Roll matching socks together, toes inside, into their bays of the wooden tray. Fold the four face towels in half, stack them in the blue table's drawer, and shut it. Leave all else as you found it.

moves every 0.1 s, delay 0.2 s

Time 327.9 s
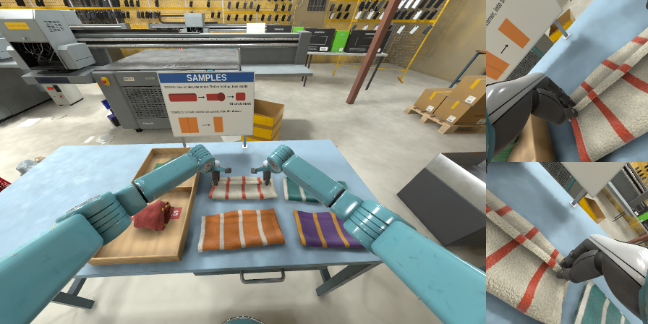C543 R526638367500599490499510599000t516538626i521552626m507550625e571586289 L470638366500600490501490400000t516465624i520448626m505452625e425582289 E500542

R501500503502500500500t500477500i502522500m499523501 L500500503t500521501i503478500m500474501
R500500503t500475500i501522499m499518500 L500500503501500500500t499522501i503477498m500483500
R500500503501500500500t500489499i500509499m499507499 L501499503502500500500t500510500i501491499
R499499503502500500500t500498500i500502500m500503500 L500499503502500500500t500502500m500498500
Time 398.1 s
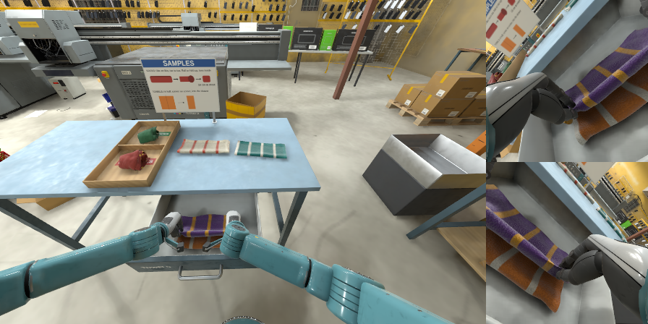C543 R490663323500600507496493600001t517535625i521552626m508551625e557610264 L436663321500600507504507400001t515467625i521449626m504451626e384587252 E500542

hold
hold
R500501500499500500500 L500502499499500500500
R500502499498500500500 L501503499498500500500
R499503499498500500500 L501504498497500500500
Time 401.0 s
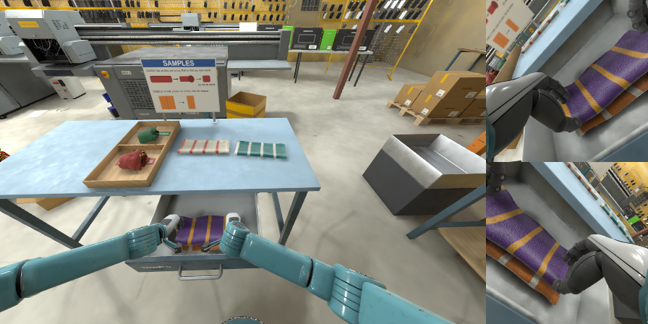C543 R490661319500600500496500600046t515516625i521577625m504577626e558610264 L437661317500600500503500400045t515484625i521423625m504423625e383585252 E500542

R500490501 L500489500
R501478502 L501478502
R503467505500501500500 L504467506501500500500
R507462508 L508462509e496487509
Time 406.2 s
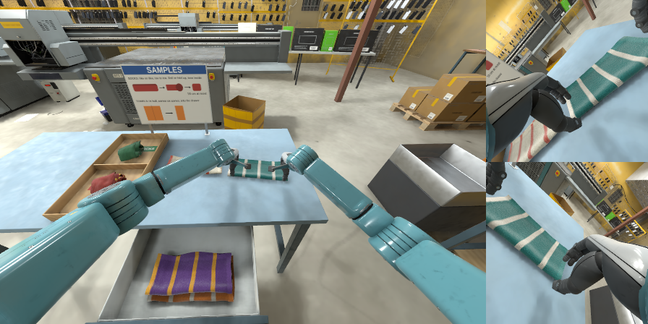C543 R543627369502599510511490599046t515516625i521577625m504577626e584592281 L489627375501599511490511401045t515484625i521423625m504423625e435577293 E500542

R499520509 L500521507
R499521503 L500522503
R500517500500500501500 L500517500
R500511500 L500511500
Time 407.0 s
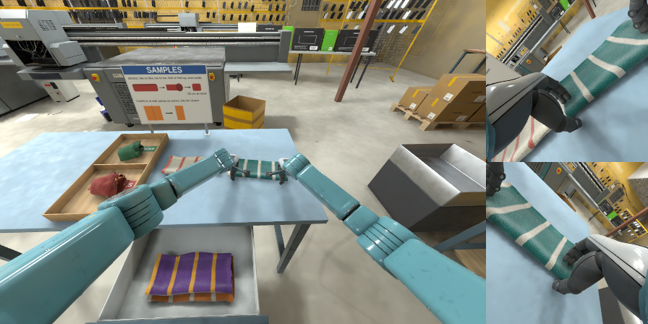C543 R542639373501599510511490599046t515516625i521577625m504577626e578593282 L489639379501599511490511401045t515484625i521423625m504423625e443579292 E500542

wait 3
R501500500m500499499
L500500500
hold
hold
R500501500 L500501500m500501500
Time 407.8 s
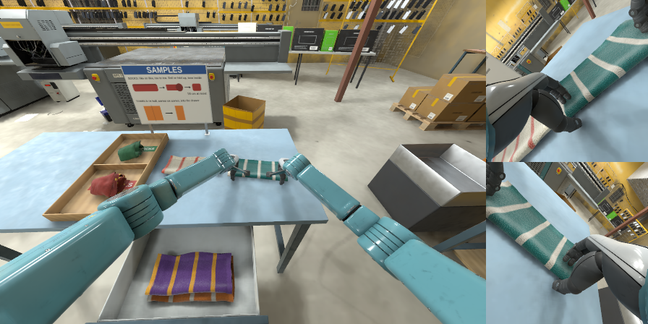C543 R543639373501599510511490599045t515516625i521577625m504576625e578593282 L489639379501599511490511401045t515484625i521423625m504423625e443579292 E500542

R500502501m500500501 L500502500
L500503500
R500502500 L500504500
Rt501501499m500501500
R500503500 Lt500499500
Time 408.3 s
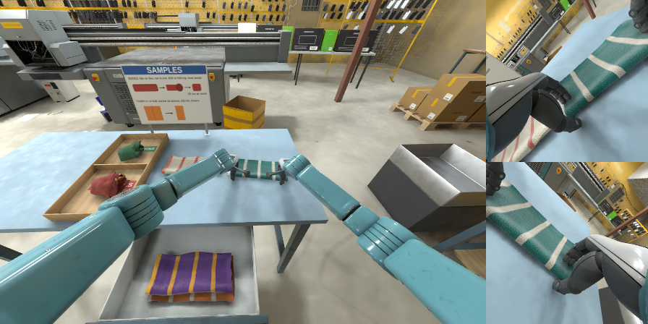C543 R543639374501599510510490599045t515516625i521577625m504576625e578593282 L489639379501599511490511401045t515484624i521423625m504423625e443579293 E500542

hold
R500503501
hold
Li500501501m501500500
hold
Rt501501501
hold
Rt500505500i500495500m500495500 L500504501t500495500i500507499m499505500
R500503502t500505500 L500504503i500508499
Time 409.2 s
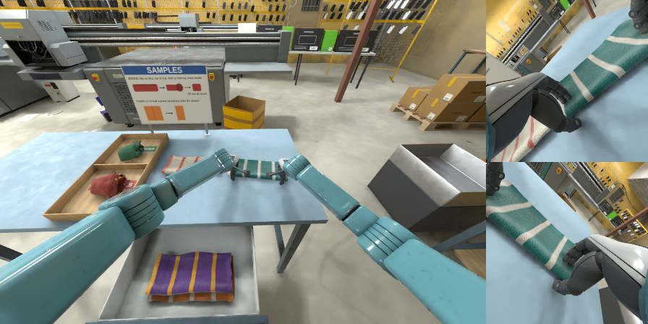C543 R543639374501599510510490599045t515516624i521577625m504577625e578593282 L489639379501599511490511401045t515483624i521424626m505423625e443579293 E500542

R501503504t500505500 L500504504
R501502504t500504500i500495500m500495500 L500503504t500495500i500505500m500505500
R501502504t500504500i500496500m500496500 L500503503t500495500i500505500m500505500
R501502504501500499500t500504500i500496500m500496500 L500503503501500500500t500495500i500505500
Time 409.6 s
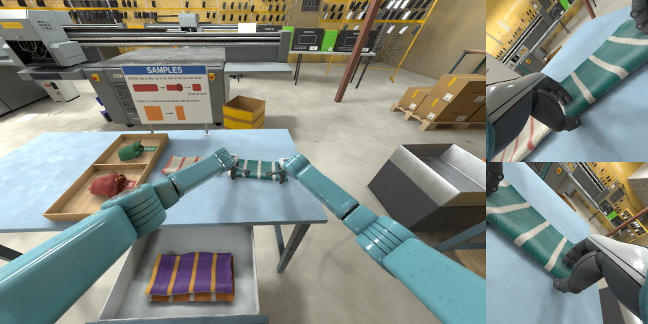C543 R543639375501599510510490599037t515520624i521572625m504572625e578593283 L489639380501599510490510401036t515481625i521430625m504428625e445578293 E500542

R501502504502500499500t500504500i500496500m500496500 L500503503502500500500t500495500i500505500m500505500
R501503504502500500500t500505500i500496500m500496500 L500503503502500500500t500495500i500505500m500504500
R501503503502500500500t500505500i500496500m500496501 L500503503503500500500t500494500i500505500m500504500
R501503503503500500500t500505500i500496500m500496501 L500504504503500500500t500494500i500506500m500504500
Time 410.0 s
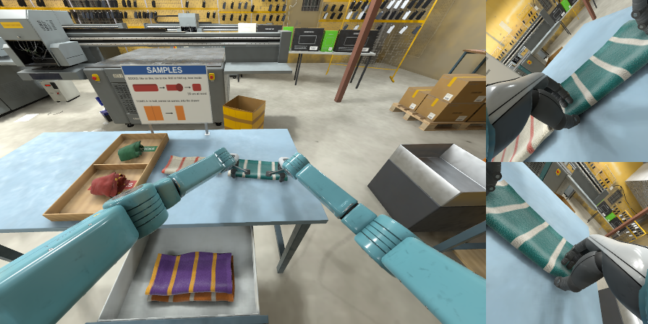C543 R543639376502599512510488599028t515524624i521567625m504566625e577592283 L490639381501599512490512401026t515476625i521435626m504434625e446578293 E500542

R501503503503500499500t500505500i500496500m500496500 L500504503504500500500t500494500i500506500m500504501
R501503503503500499500t500505500i500496500m500495500 L500504503504500499500t500494500i500506500m500504501
R500503503504500499500t500505500i500496500m500495500 L499504503505500499500t500494499i500506499m500505500
R501503503506500499500t500505500i500496500m500496500 L499504503506500500500t500494500i500507500m500506500
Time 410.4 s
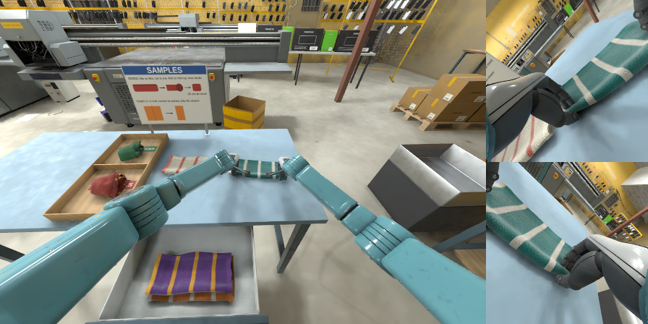C543 R543639377502599517510483598016t515529625i521561625m504561625e577593282 L490639383502598518490518402014t515470625i521442626m504440626e445579293 E500542

R501503503506500500500t500505500i500496500m500495500 L499504502506500500500t500493499i500507499m500506499
R501504502504500500500t500506500i500495500m500495500 Lt500498500i500508499m500506500
R501504501502500499500t500507500i500494500m500495500 Lt500499499i500506498m500506499
R501504501t500502499i500493499m500494499 Lm500505500
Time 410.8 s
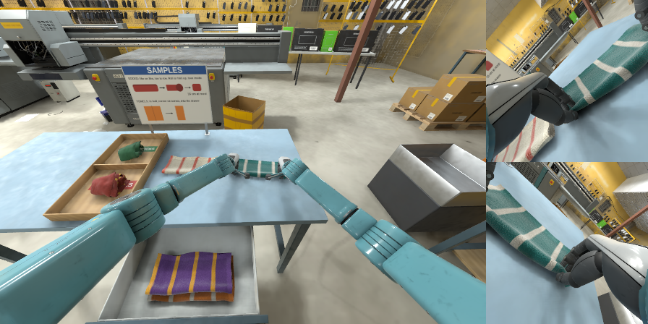C543 R543639379502597524510476597010t515532625i521559626m504556625e577594281 L490639384503597525490525404008t515468625i521445627m504445625e444581292 E500542

R501504501i500494499m500494499 Lm500506499
R501504501500500500500i500497498m500493499 L499504500t500491498i499508497m500502499
R501503500 Lt502478493i498516493m501506496
Rt501516496i499488496m500495497 Lt504465486i497524489m501509494
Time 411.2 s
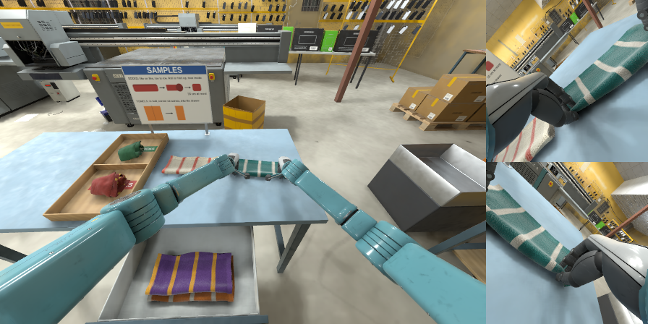C543 R543639379503597525510475596008t515532625i522557627m504552626e577595281 L490639384503597525490525404007t515470625i522446626m504450626e444581292 E500542

Rt503529489i498480492m501492494 L499504500t505463483i496526487m501511493
Rt504538482i497474488m501488492
Lt505464483i496526487m501512494
hold
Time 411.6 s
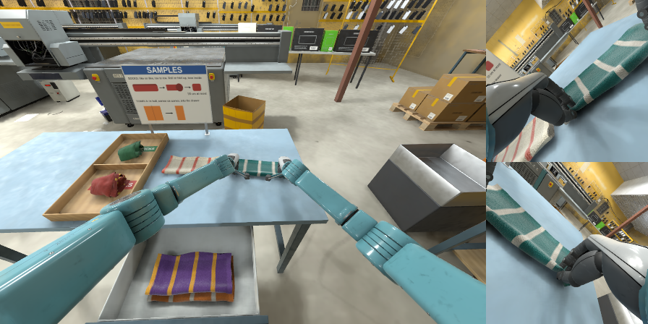C543 R543639379503597525510475596002t515535624i521554626m504552626e578595280 L490639384503597525490525404002t514466624i522448626m505449625e443581291 E500542

Rt504535483i497476488 Li496527486m500513493
Lt505464482
Ri497475488m500486493 Lt505463482
Rt504536482i497475487 Li496527486m502513493
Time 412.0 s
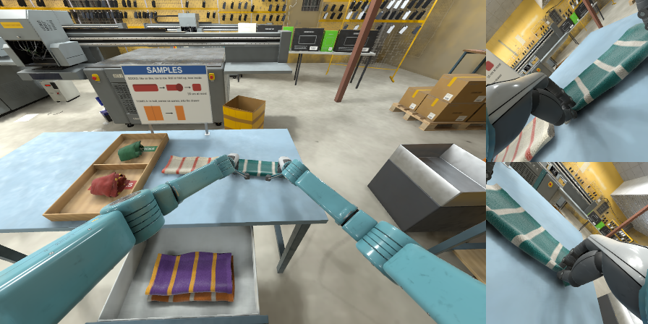C543 R543639379503597525510474596001t516536624i522553626m505552626e578595280 L490639384503597525490525404002t514466624i522448626m504449625e443581291 E500542

hold
hold
R500499499i497475487 L499499499
R500492496 L500492497
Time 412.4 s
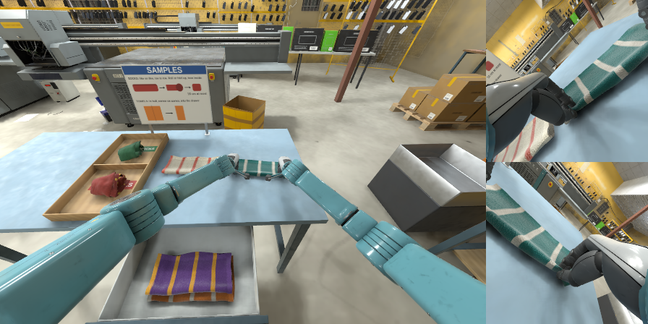C543 R543639379503597525510474596001t517536624i522553626m508551626e578595280 L490639384503597525490525404001t515466624i522449626m505450625e443581291 E500542

R500483493 L499483494m499514493
R499474490 L499473490
R498471487 L497470487
R497472486 L496471486500499500500
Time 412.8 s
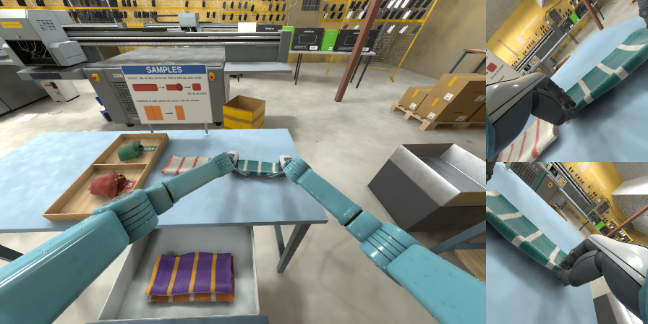C543 R543633376503597525510475596001t517536624i522553626m508551626e579595279 L489634382502597525490525404001t515466624i522449626m506450626e440581291 E500542

R495473485500500500500 L494473484
R493474484 L492474483500499500500e476495499
R489476483500499500500 L489477482e476495498
R487478483 L486479481500499500500t505462482e476496496
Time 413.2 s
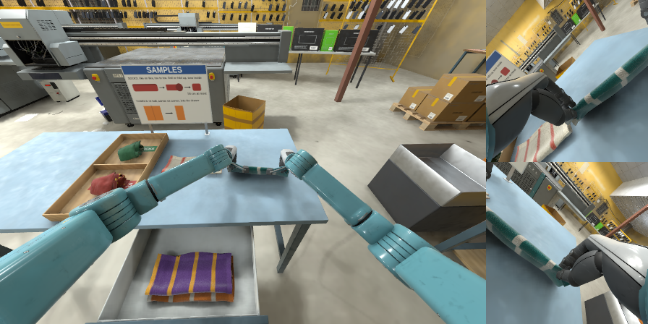C543 R541621370503597525510474596001t517536624i522553626m508551626e583594278 L488621375502597525491526404001t515466624i522449626m506450626e430580291 E500542

R484482483500498500500 L483482480499498500500
R481486484500498500500 L481487479499498500500
R478492485500498500500e493500503 L478492480500498500500
R475496486500497500500 L475496481500498500500
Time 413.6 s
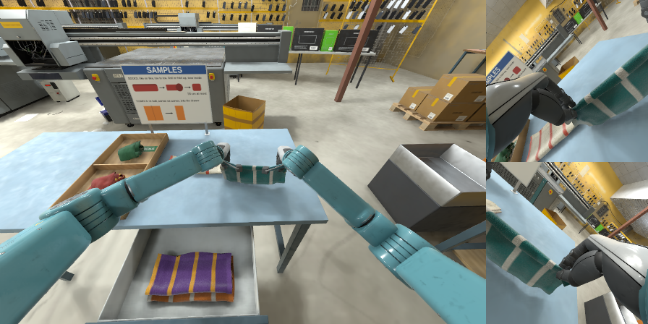C543 R534612362502597526507474596001t517536624i522553626m508551626e583595278 L480612365502597525493525404001t515466625i522449626m506450626e417579288 E500542

R473498487500497500500 L473498482500497500500
R472500487500498500500 L472499483500497500500
R471500489501498500500 L471500485501498500500
R470499490501497500500 L470500486501498500500
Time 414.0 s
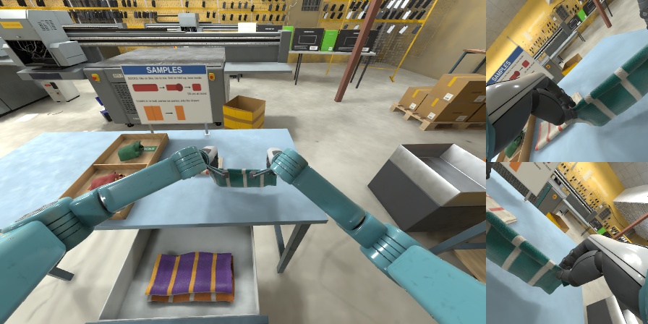C543 R524611356501597526504474596001t517536624i522553626m508551626e579595279 L470611358501597526497526404001t514466625i522449626m506450626e408580284 E500542

R470499492501497500500 L470500487500497500500e474494484
R470500493501497500500 L470500488500497500500
R471500494 L471500490501498500500
R473500495501498500500 L473500491501498500500
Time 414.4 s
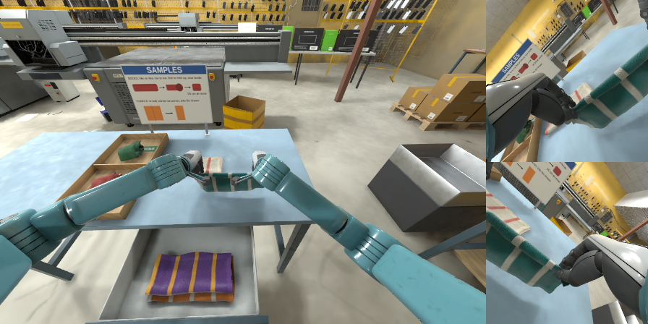C543 R511611352500596528500472596001t517536624i522553626m508551626e571597280 L458610352500596527500527404001t514466625i522449626m506450626e397579276 E500542

R478500496501498500500e487498504 L477500493
R484500498 L484500496500499500500
R491500499500499500500 L491500498500499501500
hold
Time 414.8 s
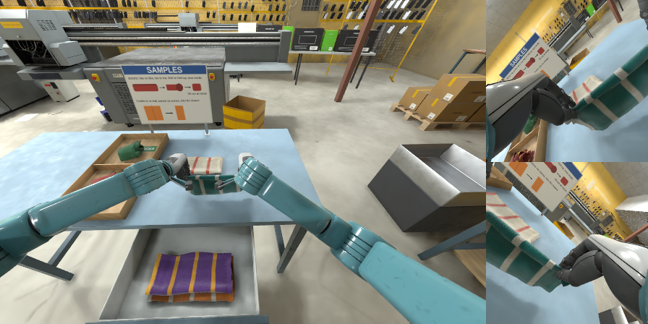C543 R500610350500596529498471596001t517536624i522553626m508551626e564596281 L447610348500596528503528404001t514466625i522449626m506450626e388577269 E500542

hold
hold
B499500500
B494502500
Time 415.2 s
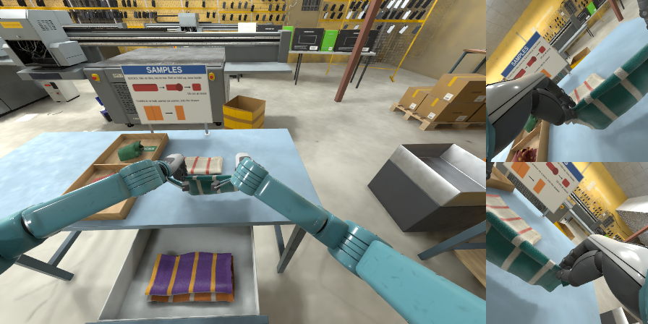C543 R499610350499596529497471596001t517536624i522553626m508551626e562596282 L445610348499596528503528404001t514466625i522449626m506450626e387576268 E500542

R500500500 B483507500
B469513499
B458518499
B451521499
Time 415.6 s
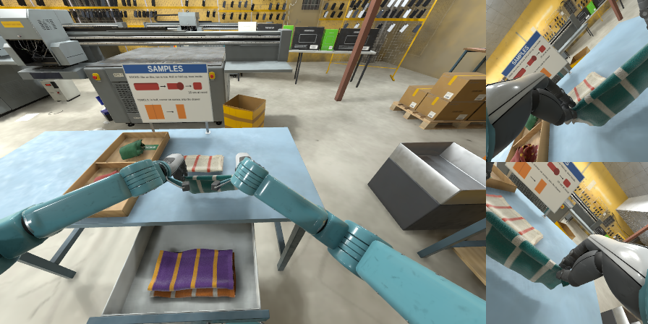C543 R499611350499596528497472596001t517536624i522553626m508551626e562596281 L445610348498596528503528404001t514466625i522449626m506450626e387576267 E500542

B448521499
B450520499
B456518499
B466515499
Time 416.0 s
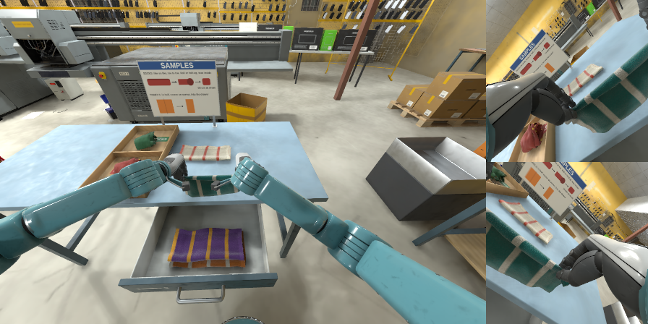C543 R499610350499596529497471596001t517536624i522553626m508551626e562596282 L445610348499596528503529404001t514466625i522449626m506450626e387576268 E500542

B479509499
B492503500
L501501502500500500500
hold
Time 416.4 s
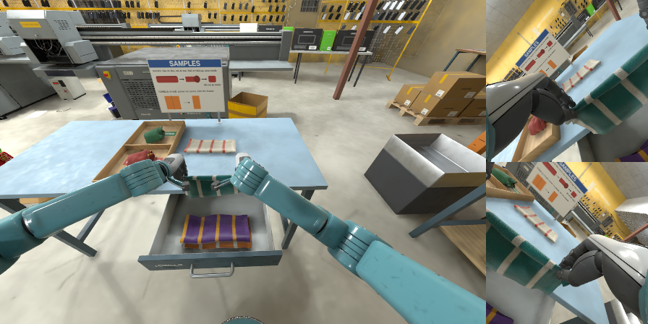C543 R499610350499596529497471596001t517536624i522553626m508551626e562596282 L445610348499596529503529404001t514466625i522449626m506450626e387576268 E500542

hold
hold
hold
hold
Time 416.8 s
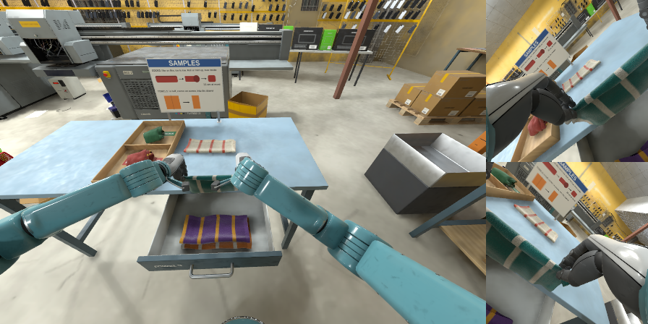C543 R499610350499596529497471596001t517536624i522553626m508551626e562596282 L445610348499596529503529404001t514466625i522449626m506450626e387576268 E500542

hold
hold
hold
R500507500 L500507500
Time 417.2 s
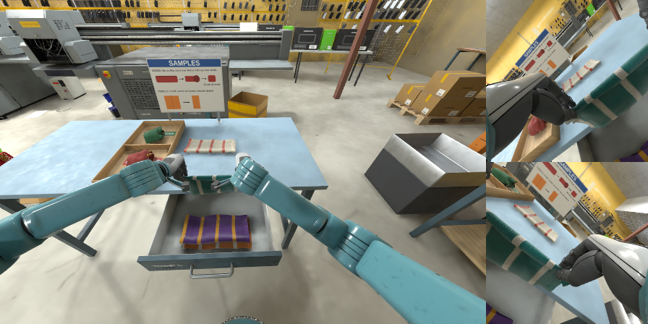C543 R499610350499596529497471596001t517536624i522553626m508551626e562596282 L445610348499596529503529404001t514466625i522449626m506450626e387576268 E500542

R500514499501500500500 L500514499501500500500
R500522499 L500522498
R500526499502499500500 L499526498502500500500
R499528499 L499529499
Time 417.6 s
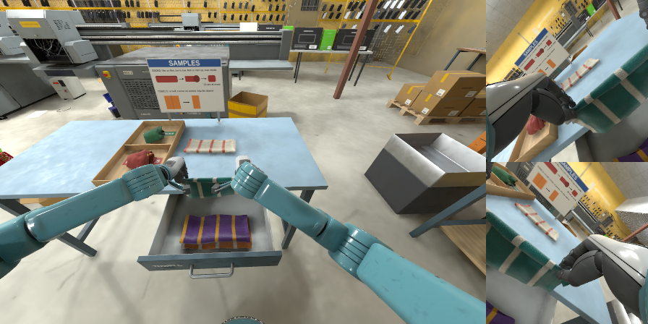C543 R499614350499596529497471596001t517536624i522553626m508551626e562597280 L445614348499596530503530405001t514466625i522449626m506450626e387577267 E500542

R500529498502500500500 L500529499502500500500
R500529498 L500529498
R500529498502500500500e503506492 L499528498502500500500
R499527499 L499527499
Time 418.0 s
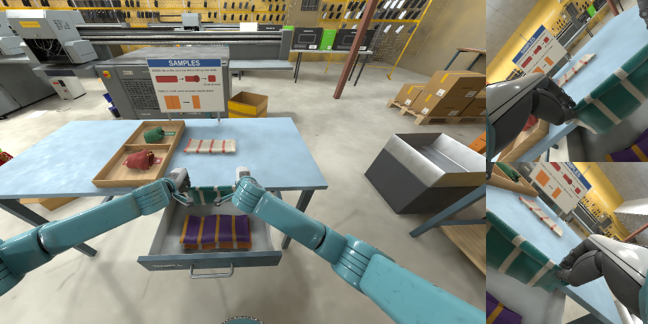C543 R499627349499595532497468595001t517536624i522553626m508551626e563601276 L445627347499595532503532405001t514466625i522449626m506450626e388583264 E500542

R500524499501499500500 L500525499501500500500e504508497
R499518499501499501500 L500519499501500500500
R500512499 L500512499
R500505500
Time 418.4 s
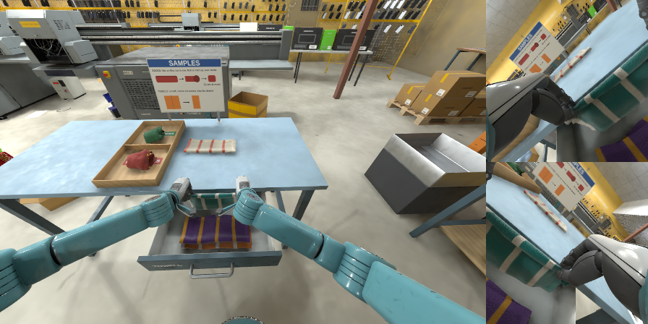C543 R498638349499594533496467594001t517536624i522553626m508551626e564604273 L445638347499594533503533406001t514466625i522449626m506450626e390587261 E500542

R500501500
L500500500
hold
R500500500
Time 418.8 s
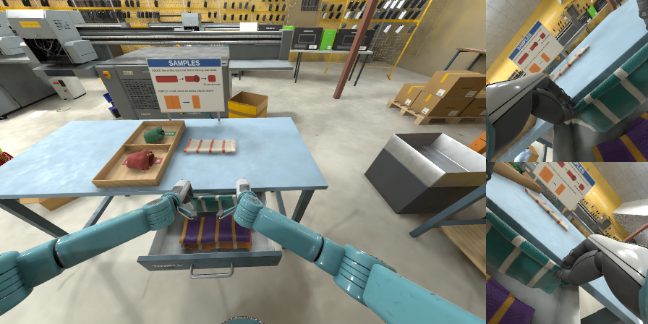C543 R498640349498594534496466594001t517536624i522553626m508551626e564605272 L445640347499594534503534406001t514466625i522449626m506449626e391589261 E500542

hold
R500500501
hold
R500499501
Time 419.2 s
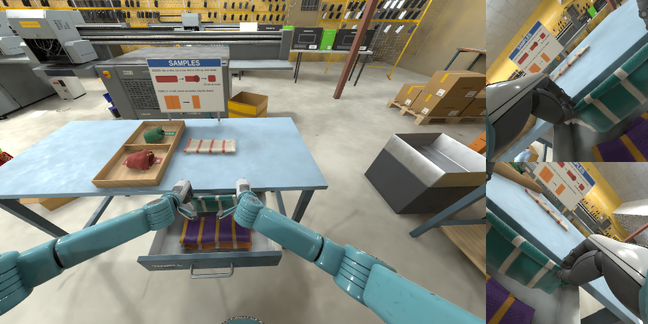C543 R498640349498594534496466594001t517536624i522553626m508551626e564605272 L445640347499594534503534406001t514466625i522449626m506449626e391589261 E500542

hold
hold
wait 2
R499504501501500499500 L498503502501499500500
R499508502502500499500 L497508503502499500500
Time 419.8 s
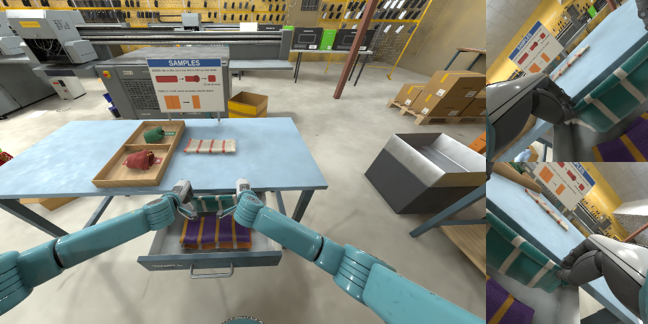C543 R498640349498594534496466594001t517536624i522553626m508551626e564605272 L445640347499594534503534406001t514466625i522449626m506449626e391589261 E500542

R499513502 L498513502
R499516500501500500500 L498515500501500500500
R500515495 L499514496
R500512489500500500500 L500511490
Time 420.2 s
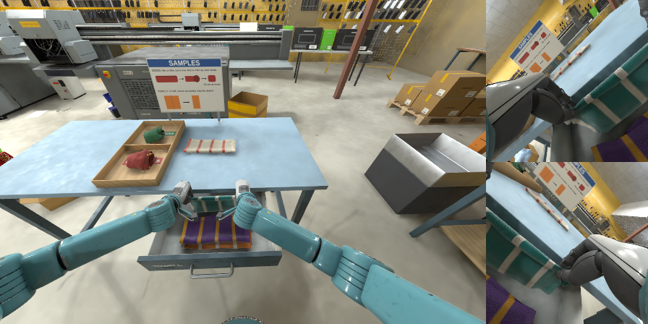C543 R498644350499593536496464593001t517536624i522553626m508551626e562605271 L444644347498594535504535407001t514466625i522449626m506449626e392591260 E500542

R501507485499500500500 L500507485499500500500
R501503484497500500500 L500503483497500500500
R501502483496500500500 L501502483496500500500
R501503483496500500500e505502496 L501503483496500500500e494496496
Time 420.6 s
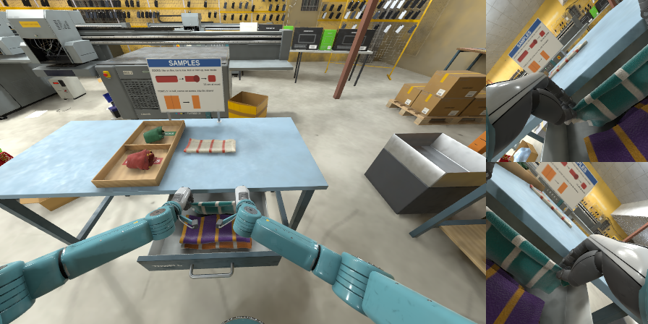C543 R498648345499594535496465594001t517536624i522553626m508551626e563608267 L444648343499594535504535406001t514466625i522449626m506449626e391592256 E500542

R501505483496500500500 L500505483496500500500
R500505485496500500500 L500506485495500500500
R501508485495500499500 L501508485494500500500
R501509485494500499500 L500509485494500500500
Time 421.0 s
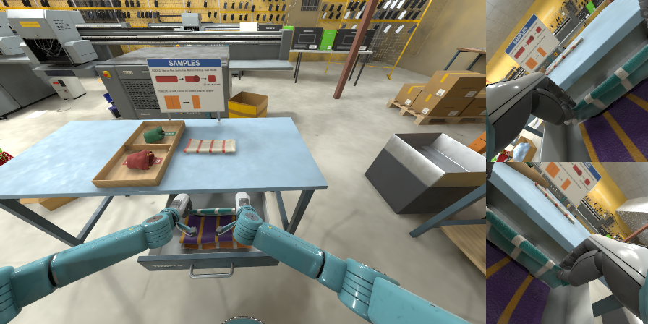C543 R498650337499596529496471596001t517536624i522553626m508551626e565609265 L444650335499596529504529404001t514466625i522449626m506450626e389591255 E500542

R501510486493500500500 L500509486494500499500
R500509487493500500500 L500510487493500499500
R500511487492500500500 L500511487493500500500
R500512488492500500500 L500512488492500500500
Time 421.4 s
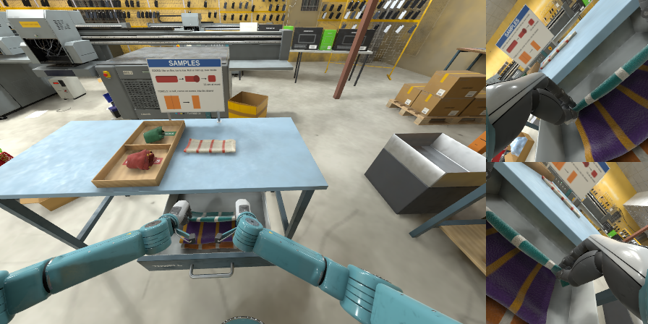C543 R498653332500598522496478598001t517535624i522553626m508551626e565610263 L445653330499598522504522402001t514466625i522449626m506450626e389591253 E500542

R501511489493500499500 L501512489492500500500
R501510491494500499500 L501510491494500500500
R500508493495500500500 L500508493495500500500i496527486
R500506495497500500500 L500506495m500514492
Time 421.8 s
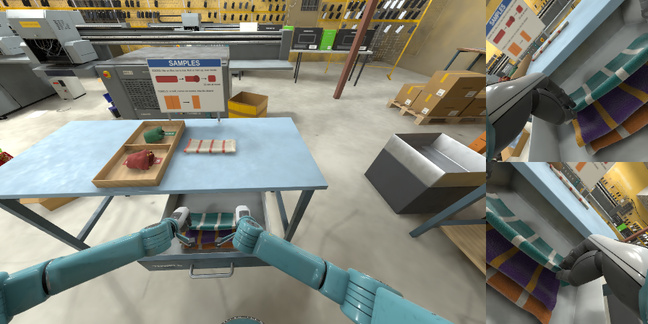C543 R499658326500599511496489599001t517535625i522552626m508551626e565611261 L445658324500599511504511401001t514466625i522449626m506450626e389591253 E500542

R500503498498500500500 L500502498498500500500t506461481
Li496526486
hold
hold
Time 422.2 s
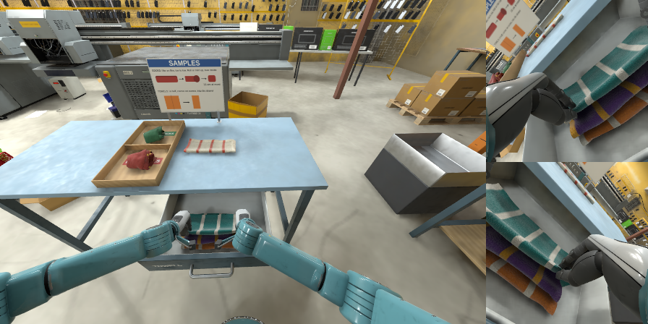C543 R499661324500600506496494600001t517535625i522552626m508550626e564611261 L445661321500600505504505400001t513467625i521450625m503450626e389592253 E500542

Lt506460481
Lm503514492
R501501499 L500501499
R501502499499500500500 L500503499499500500500
R500504498497500500500 L500505498498500500500
R500505497496500500500 L499505497497500500500
R500505497497500500500 L499505497497500499500
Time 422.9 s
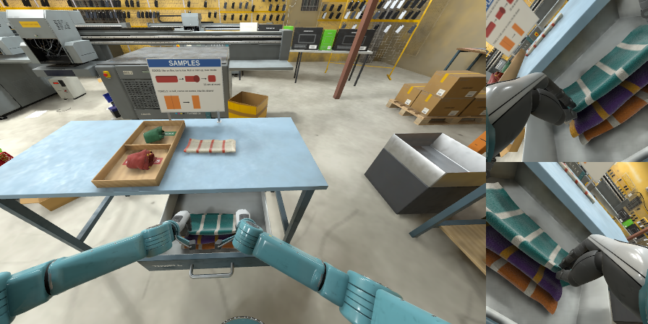C543 R499661323500600505496495600001t517535625i522552626m508550626e564611261 L445661321500600505504505400001t513467625i522451625m503450626e389592253 E500542

R500503498498500500500 L500503498
L500502499499500500500
R501501500
hold
